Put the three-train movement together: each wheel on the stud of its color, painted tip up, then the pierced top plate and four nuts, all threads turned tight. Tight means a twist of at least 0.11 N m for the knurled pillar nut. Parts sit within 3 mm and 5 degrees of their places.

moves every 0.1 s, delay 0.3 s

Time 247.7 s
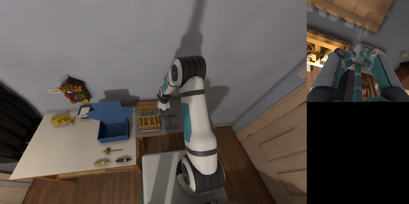C552 R521711389500600500592500462027t500479646i520494646m513517646r488517647l479493646e530563332

R533507508501459500500
R534508509501458500500
R534509509500458499500
R533509509500458499500
R532509508500458500500
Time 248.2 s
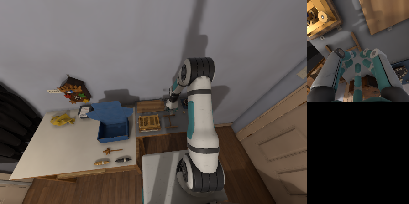C552 R539715393499600500593500537027t500479646i520494646m513517646r488517647l479493646e539567336

R533510508500459500500
R533511509501459500500
R533511509501458500500
R532512508500459499500
R530513507500462499500
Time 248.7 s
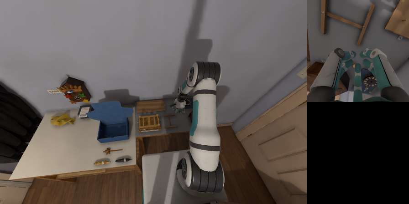C552 R556720399500600500541500591027t500479646i520494646m513517646r488517647l479493646e549574340

R524513506501470500500
R517511504501478500500
R509508502500487500500
R504504501500495499500
hold
